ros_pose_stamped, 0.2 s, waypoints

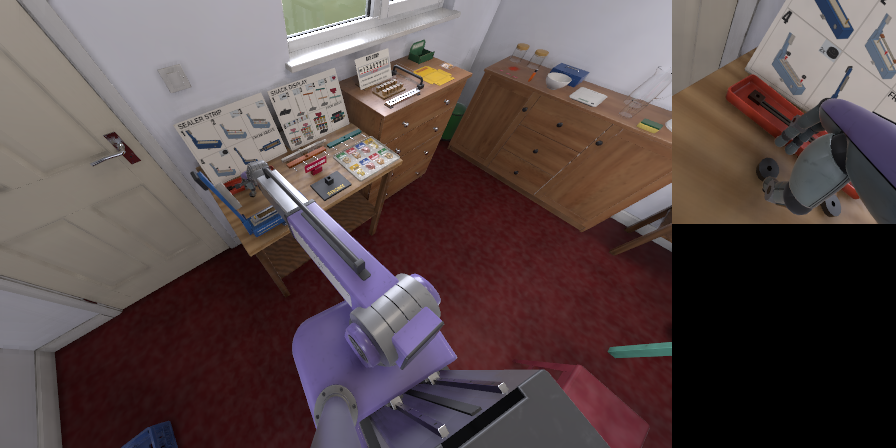R 827 200 41, 3 12 -99, 98 22 5, 37, tips 15 22 122, 23 74 123, 6 73 122, -8 31 79, -18 32 71. Base. Camera 20 142 831, 49 -23 -84, -43 -90 0
pose: {position: {x: 0.8271, y: 0.2001, z: 0.0410}, orientation: {x: -0.624, y: -0.779, z: -0.057, w: 0.028}}
gripper: {position: 0.0368}
thumb: {thumb_x: 0.0147, thumb_y: 0.0217, thumb_z: 0.1220}
index: {index_x: 0.0235, index_y: 0.0737, index_z: 0.1230}
middle: {middle_x: 0.0063, middle_y: 0.0733, middle_z: 0.1225}
ring: {ring_x: -0.0084, ring_y: 0.0313, ring_z: 0.0787}
little: {little_x: -0.0182, little_y: 0.0318, little_z: 0.0708}
base: {forward: 0.0000, left: 0.0000, turn_left: 0.000}

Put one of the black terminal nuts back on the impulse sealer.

pose: {position: {x: 0.8291, y: 0.2023, z: 0.0223}, orientation: {x: -0.624, y: -0.779, z: -0.057, w: 0.028}}
gripper: {position: 0.0370}
thumb: {thumb_x: 0.0145, thumb_y: 0.0215, thumb_z: 0.1221}
index: {index_x: 0.0237, index_y: 0.0739, index_z: 0.1230}
middle: {middle_x: 0.0063, middle_y: 0.0736, middle_z: 0.1223}
ring: {ring_x: -0.0084, ring_y: 0.0311, ring_z: 0.0773}
little: {little_x: -0.0179, little_y: 0.0321, little_z: 0.0712}
base: {forward: -0.0003, left: -0.0005, turn_left: 0.000}
